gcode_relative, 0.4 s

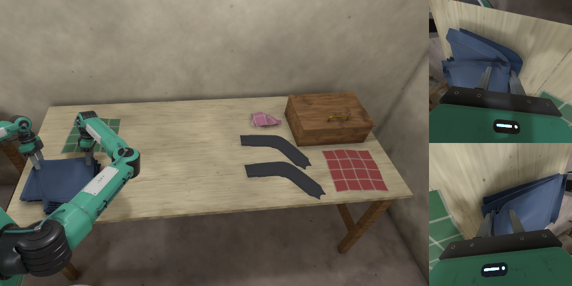R 657 -171 65, -38 14 -92, -92 0 38, 40. L 653 54 64, -37 -15 -92, 93 1 -38, 40. Base. Camera -281 -624 1169, 67 -10 -74, -11 -99 3

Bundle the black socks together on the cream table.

T1 G91 G1 X9.7 Y-0.1 Z4.8 A0.0 B-3.1 C0.0 S43.1
T2 G91 G1 X10.1 Y0.0 Z5.6 A-0.1 B-2.7 C0.0 S43.2
